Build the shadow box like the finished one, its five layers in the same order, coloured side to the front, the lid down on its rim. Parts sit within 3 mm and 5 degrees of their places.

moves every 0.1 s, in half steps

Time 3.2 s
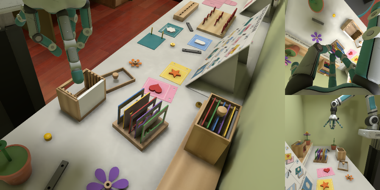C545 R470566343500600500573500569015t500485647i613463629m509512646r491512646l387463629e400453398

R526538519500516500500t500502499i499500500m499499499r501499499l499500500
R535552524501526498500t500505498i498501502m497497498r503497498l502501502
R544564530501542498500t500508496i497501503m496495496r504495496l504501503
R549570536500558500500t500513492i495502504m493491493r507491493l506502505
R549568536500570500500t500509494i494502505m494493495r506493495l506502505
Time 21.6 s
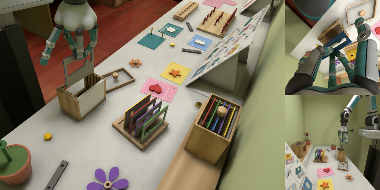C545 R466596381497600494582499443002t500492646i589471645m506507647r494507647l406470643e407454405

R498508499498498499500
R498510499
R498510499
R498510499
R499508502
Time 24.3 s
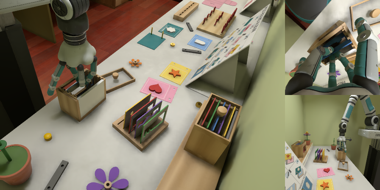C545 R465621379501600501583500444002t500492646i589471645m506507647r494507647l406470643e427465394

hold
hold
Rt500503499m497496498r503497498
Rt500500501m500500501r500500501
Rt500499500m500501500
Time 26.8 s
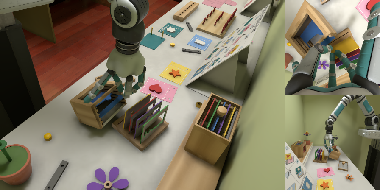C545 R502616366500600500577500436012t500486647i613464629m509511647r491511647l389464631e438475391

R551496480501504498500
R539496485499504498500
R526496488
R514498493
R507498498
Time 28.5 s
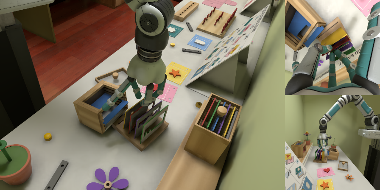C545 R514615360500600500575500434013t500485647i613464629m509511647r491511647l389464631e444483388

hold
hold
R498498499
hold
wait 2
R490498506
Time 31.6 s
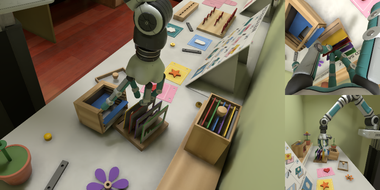C545 R513615361500600500575500434013t500485647i613464629m509511647r491511647l389464631e444482388

R487498509
R492500506
hold
R496498501
hold
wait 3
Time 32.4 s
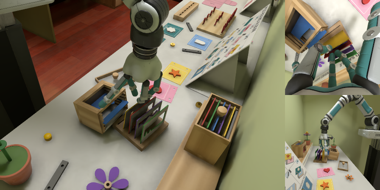C545 R511615363500600500575500434013t500485647i613464629m509511647r491511647l389464631e443481389

R484500500500498500500t500497500m501503500r499503500
R465500499500494500500t500496500m502504500r498504500
R444502500500490500500t500496500m502504500
R432502501500486500500
R434502501500486500500
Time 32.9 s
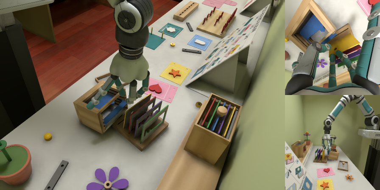C545 R501616362500600500580500440021t500481647i613464629m511515647r489515647l389464630e439477389

R446502500500488500500
R461502500500492500500
R473500499500496500500
R484498500500498500500
R490498499
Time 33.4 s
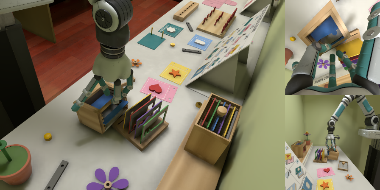C545 R491617362500600500584500445021t500481647i613464629m511515647r489515647l389464630e435473388

hold
hold
hold
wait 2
R496502501
R496506501500498500500
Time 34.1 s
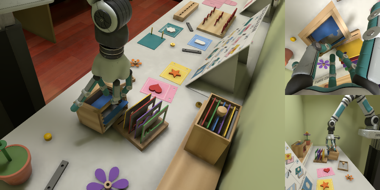C545 R491617362500600500584500445021t500481647i613464629m511515647r489515647l389464630e435473388

R498508499
R498508499
R498510499
R496510499
R496510501
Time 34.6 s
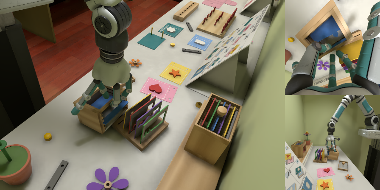C545 R491621362500600500584500446021t500481647i613464629m511515647r489515647l389464630e437475388

R498508501
R498508499
R498508499
R496510499
R498510501
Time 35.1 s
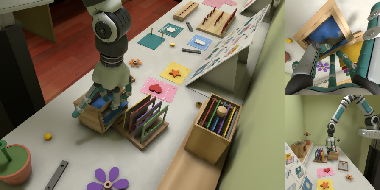C545 R491623362500600500584500446021t500481647i613464629m511515647r489515647l389464630e438477387

R498510501
R498510501
R496508499
R496508499
R498510499
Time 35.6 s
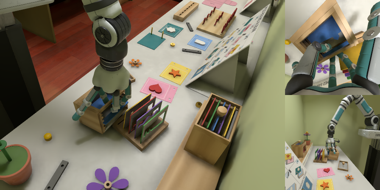C545 R491626362500600500584500446021t500481647i613464629m511515647r489515647l389464630e440479386

hold
R498502499
hold
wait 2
Rt500503500m498498500r502497500l499500499
Rt500506500m497495500r504495500
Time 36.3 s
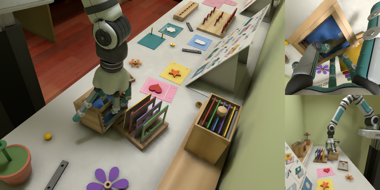C545 R491628362500600500584500446021t500482647i613464629m511515647r489515647l389464631e440480386

hold
Rt500506499m497495499r504495499
Rt500506499m496495499r504495499
Rt500505500m496496500r504495500
Rt500504500m497496500r504495501
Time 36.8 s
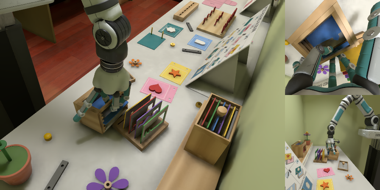C545 R491628362500600500584500446004t500491646i613464629m507509647r493508647l390464632e440479386

Rt500504500m495495501r505494501
Rt500501500m495495501
Rt500506497i498500502m494494496r507493496l499499499
Rt500511493i494502505m491490490r511488492l502500501
Rt500515490m489489488r513486490l505502504
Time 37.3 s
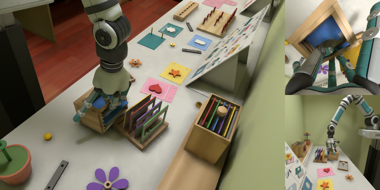C545 R491628362500600500584500446000t500494646i611464631m507504649r494504650l390464632e440479386

Rt500508496i494502505m493494494r509492495l507502506
Rt500502499i494502505m495498497r506496497l506502505
R496496501i494502505m496499497r505497497l506502505
R493492504i494502504m496498497l501501501
R490490508501502498500t500503498i498501501l499500499
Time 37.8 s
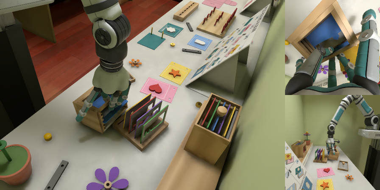C545 R491627362500600500584500446000t500493647i602467638m507505647r495503650l398467638e440479386

R485488509499502496500l497499497
R481486509t500503498i500500499l497499497
R476484514499500498500i500499500r504498498
R473484516497500495500
R471484517497500495500t500503498i501500500
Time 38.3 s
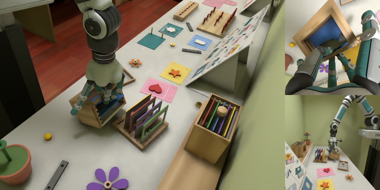C545 R486624366503600498584496446000t500492647i601467638m507505647r495503650l399467639e435474389

R468484519499500496500
R468486520499500496500m496498498r504499498l495498496
R468490520497500495500t500503498r504499498
R468492520497500495500
R466494520499500496500t500504498m495498498r504498498
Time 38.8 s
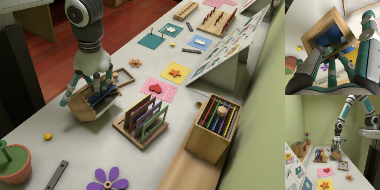C545 R478621371508600496583491446000t500492646i602467638m508504647r495503649l397466637e430468392

R466496518499500496500t500510494m492494494r508493494
R466500520499500496500t500515490i497501502m489490491r511489490l499500499
R468502520497500495500t500516490i495501503m489490491r512488490l501501501
R466504520497500495500i494502504l502501502
R466506520500498494500i494502503r512488490l502501501
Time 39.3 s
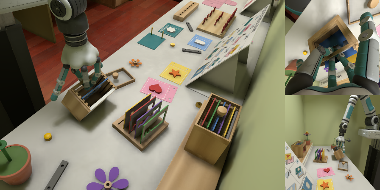C545 R469621377512599494583487446000t500494645i598468641m507503646r495503650l398467639e426465395

R468508519500500494500t500515492i495502503m489490492r512487490l502500501
R471510517497500495500i496501502l502500501
R473512518499500496500i495501502l505501503
R473512516499500496500t500514491i496501502
R476512514t500513491i496501502m490490491r512487490l505502503
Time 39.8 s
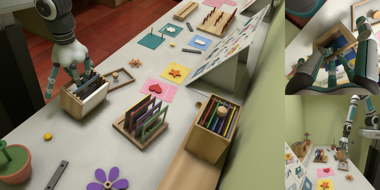C545 R462625381517598493582482446000t500495646i590470644m506504647r495504650l403468641e427465395

R479512511499500498500t500506496i493502503m493495496r508493495l507502504
R481512509499500498500t500501498i496501502m496499498r505497497l504502502
R486510507499500498500t500501498i504499498l500500499
R490508506i510497495m496499498r505498497l496499497
R493504504501500498500i512496494l494498496
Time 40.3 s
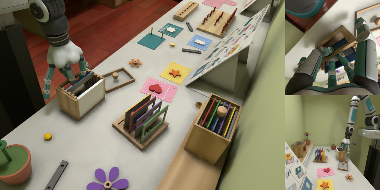C545 R458628384519598492582480447000t500493646i590471645m507505647r494504650l407470643e429467395

Ri509497495l494498496
R496500501i506498496r505497498l495498497
Ri504499497l496499498
R498498499
Rt500503499
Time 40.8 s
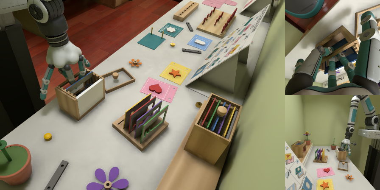C545 R458629384519598492582480446000t500493646i601467639m507505647r494504650l399467639e430467395

Rm496499498
Rl499500500
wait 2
Rl497499498
Rl496498497
hold
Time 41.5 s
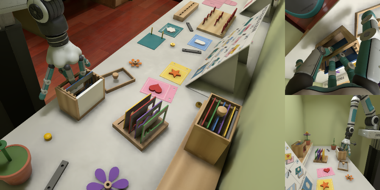C545 R458629384519598492582480446000t500493646i601467638m507505647r494505650l396466637e429467395

hold
R498498501i501500500r504498498
R495498503t500498500i504499497m499503500r501502499l497499498
R493496504t500492500i509497493m503508500r496509499l495499495
R493494504t500488500i510496491m505511500r494512497
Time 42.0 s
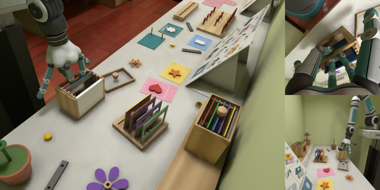C545 R457628385519598492582480446006t500489646i606466635m508509646r493508649l393465634e429467395

R493494502t500490501r494511498
R494494500i505498496m504507501r496507499
R496492501r498504500
R496488501m500501500
R496486501501500502500r499501499
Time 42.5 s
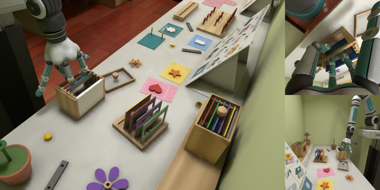C545 R456626385519598492582480446023t500481647i613463629m512516647r489515647l393466635e427465396

R496484499503500505500
R498478499502500507500m499499500
R498474499504500507500r500501500
R498468499503500511500r501500501
R496462499505500514500
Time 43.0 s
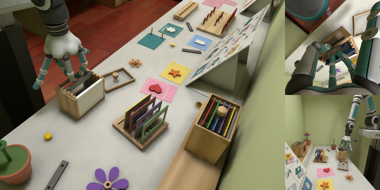C545 R456619385511599495583488446022t500481647i613463629m511515647r488516647l393466635e421461398

R499458498507500514500
R502460499507500514500r500499500
R500474500
hold
hold
hold
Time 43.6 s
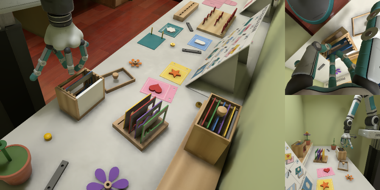C545 R456613385503600499584497446022t500481647i613463629m511515647r488516647l393466635e415457401

hold
hold
R510500494499502502500t500504500m498497500r503497500l494498494
R526500488t500503499m499498499r502498499l494498495
R544500481500504500500t500508496i498501502m496494497r505494497l496498496
R559502474500506500500t500502500i500501500m499498500r502498500l495498495
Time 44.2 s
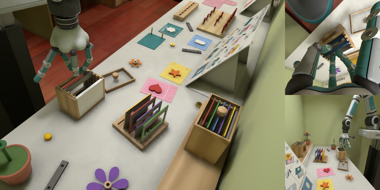C545 R462613383502600499583497444015t500485646i613463629m509513646r491513646l391465633e418459400

R573502467502506501500t500503499i499501500m498498499r502497499l497499497
R584502464502506501500t500506497i498501502m497495497r504495497l499500499
R588502463499506502500t500499500i501499499m500501500r500499500l496499496
R588504463499506502500t500503499i499500501m498498499r502497499l498499498
R586502463500508500500t500495503i501499499m501503502r498503502l495498496
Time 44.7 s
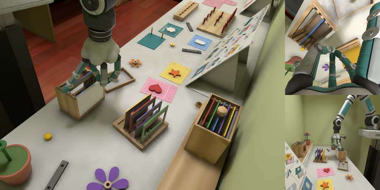C545 R485614374500600499579499439008t500489644i612464630m508510645r493509645l391465633e431468395

R584502462500508500500t500499501m500500501r501500500l496499496
R577502467500506500500t500497502m501502502r499502501
R568502470500506500500
R556500476
R544500481501504498500
